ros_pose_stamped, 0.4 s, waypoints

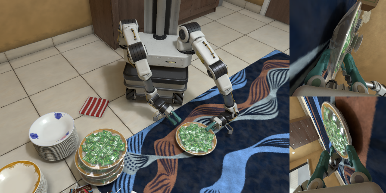R 403 152 88, 44 77 -45, -23 -39 -89, 38. L 412 340 40, 62 -73 -28, 18 -21 96, 28. Camera 1278 75 1101, -72 -9 -69, -13 99 1
right_pose: {position: {x: 0.4034, y: 0.1520, z: 0.0881}, orientation: {x: -0.823, y: 0.220, z: -0.134, w: 0.506}}
right_gripper: {position: 0.0380}
left_pose: {position: {x: 0.4117, y: 0.3398, z: 0.0399}, orientation: {x: 0.750, y: 0.275, z: 0.207, w: 0.565}}
left_gripper: {position: 0.0285}

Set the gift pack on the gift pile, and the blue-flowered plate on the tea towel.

right_pose: {position: {x: 0.4120, y: 0.1632, z: 0.0431}, orientation: {x: -0.773, y: 0.207, z: -0.152, w: 0.581}}
left_pose: {position: {x: 0.4112, y: 0.3391, z: 0.0399}, orientation: {x: 0.750, y: 0.274, z: 0.208, w: 0.565}}
left_gripper: {position: 0.0000}
